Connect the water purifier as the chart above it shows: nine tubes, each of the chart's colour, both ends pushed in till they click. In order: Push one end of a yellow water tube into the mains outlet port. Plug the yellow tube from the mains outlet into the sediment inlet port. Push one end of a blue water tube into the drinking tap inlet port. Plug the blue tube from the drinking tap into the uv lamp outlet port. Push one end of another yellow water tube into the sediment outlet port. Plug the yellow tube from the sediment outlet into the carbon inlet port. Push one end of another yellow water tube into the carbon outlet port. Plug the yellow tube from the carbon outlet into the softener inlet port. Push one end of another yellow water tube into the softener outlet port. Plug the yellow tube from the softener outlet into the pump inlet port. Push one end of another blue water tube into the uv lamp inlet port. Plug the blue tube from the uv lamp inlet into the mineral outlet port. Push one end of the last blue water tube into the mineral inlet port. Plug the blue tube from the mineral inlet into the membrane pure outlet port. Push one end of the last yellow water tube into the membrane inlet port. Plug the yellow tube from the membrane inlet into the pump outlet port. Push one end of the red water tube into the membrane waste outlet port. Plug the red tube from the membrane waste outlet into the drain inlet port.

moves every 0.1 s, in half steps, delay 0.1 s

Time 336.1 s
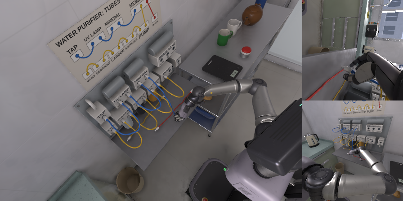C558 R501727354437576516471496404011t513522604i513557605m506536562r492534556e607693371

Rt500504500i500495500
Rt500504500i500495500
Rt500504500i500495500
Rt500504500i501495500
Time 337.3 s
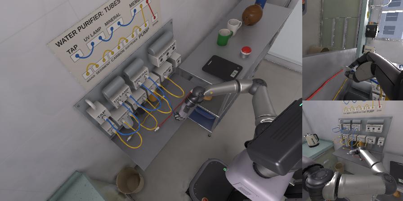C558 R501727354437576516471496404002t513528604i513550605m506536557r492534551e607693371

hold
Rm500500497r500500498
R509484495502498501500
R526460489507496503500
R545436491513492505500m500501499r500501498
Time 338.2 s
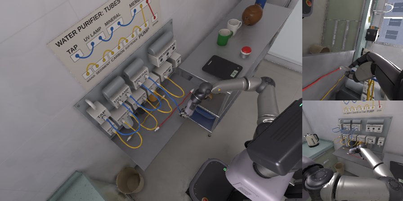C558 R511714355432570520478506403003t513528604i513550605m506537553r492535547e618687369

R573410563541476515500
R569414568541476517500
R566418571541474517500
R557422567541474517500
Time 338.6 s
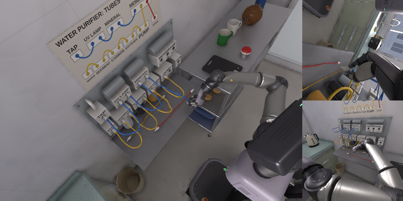C558 R522699365423559525489527404003t512528604i513550605m506537553r492536547e627683365

R544428562541476515500
R523436553541476517500
R507444546541476517500
R489450537542476518500
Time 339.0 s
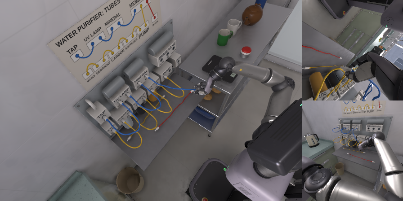C558 R529687375414545525499547412003t512528604i513550605m506537553r492536547e629682364

R478456532543476516500
R469460528543476516500
R465462527541476515500e466502518
R465462527541476517500
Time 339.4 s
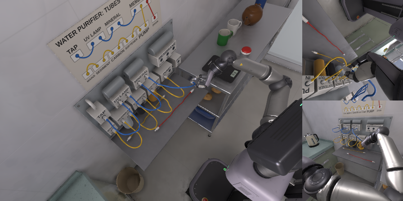C558 R525679381407531521505567426003t512528604i513550605m506537553r492536547e624681366

R465462527541476517500
R465462527542476518500t503514496m500500499
R465462527542476518500
R465462527542476518500
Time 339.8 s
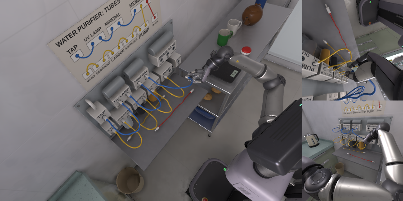C558 R520673385402517514507583444003t513528604i513550605m506538553r492536547e618681368

R465462527541476517500
R461462527541476517500
R454462526541476517500
R442464530542476518500
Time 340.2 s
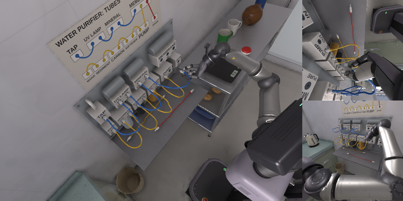C558 R514667389400506502505594465003t513528604i513550605m506537552r492536547e612680370

R430464533542476518500
R422470537537480515500
R424478537526486511500e418494509
R442488530515492506500
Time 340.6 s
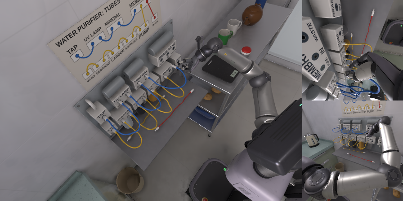C558 R503661395401497489499599487003t513528604i513550605m506537552r492536547e600678372

R464494518
hold
hold
hold
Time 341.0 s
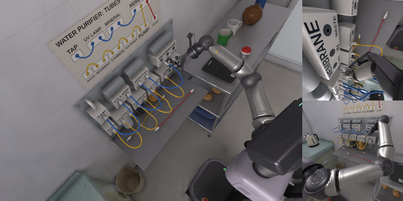C558 R497660398401496487497600491003t513528604i513550605m506537552r492536547e595678373

hold
hold
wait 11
Rt501513495
hold
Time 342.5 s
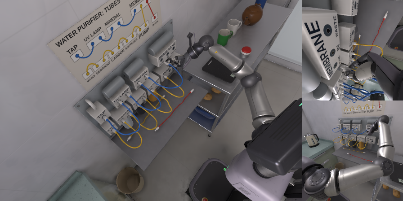C558 R497660398401496487497600491003t513528604i513550605m506537552r492536547e595678373

hold
R493496506
R488492514
R482492518
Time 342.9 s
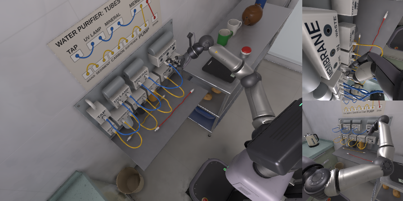C558 R496660399401496487497600491003t513528604i513550605m506537552r492536547e593677373

R482494516
R485498509
R491500505498502499500
R493500501497502497500
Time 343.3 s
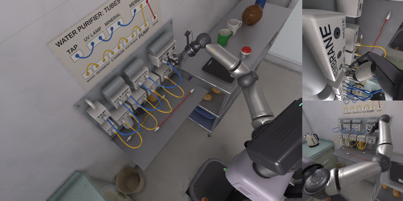C558 R493659401401496487497600491003t512528604i513550605m506537552r492536547e590676372

R496500500495502496500
R496500500497502497500
hold
hold
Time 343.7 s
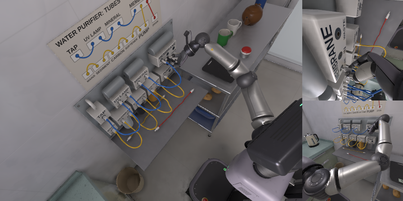C558 R493660402401498488499599489003t511528604i513550605m506537552r492536547e589676372

hold
R492498503t505521491i504478489m500500501r500500501
R488498508t507532483i507468481
R485498511t507532483i507468480
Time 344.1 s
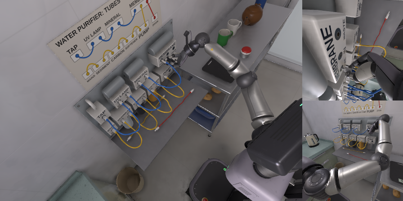C558 R493660402401498488499599489002t511529604i514550605m506537553r492536547e588675372

R482498512t506532483
R484496513i507468480r500500499
R484496513
R482496512
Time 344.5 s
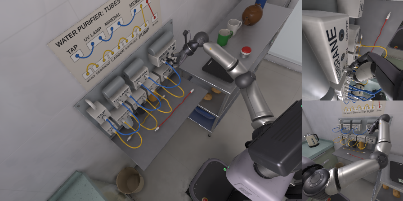C558 R492660403401498488499599489000t508531603i513550605m506537553r492536547e586675372

R482496512
R480496511
R480496511
R481496509
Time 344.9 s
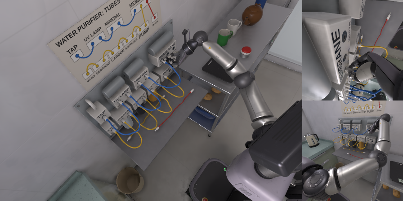C558 R491659404401498488500599489000t504533602i513551605m506538553r492536547e584674371

R482496506
R488498497
R496500490
R499500487
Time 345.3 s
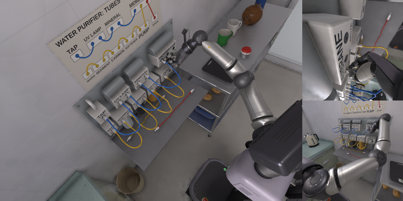C558 R491659405401498488500599489000t503533602i513549605m506538553r492536546e585674372

R500500485
hold
Rt512530484i506470482m500500499
R498498490
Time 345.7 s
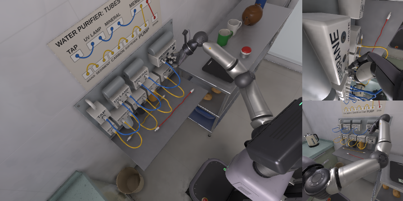C558 R492660404401498489499599489000t504531602i514548605m506538553r492536546e587675372

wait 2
R498498495t506517494i502484493
R499498497t500501500i500500501
R499498497t500499500i500502500
Rt501498500i501503500
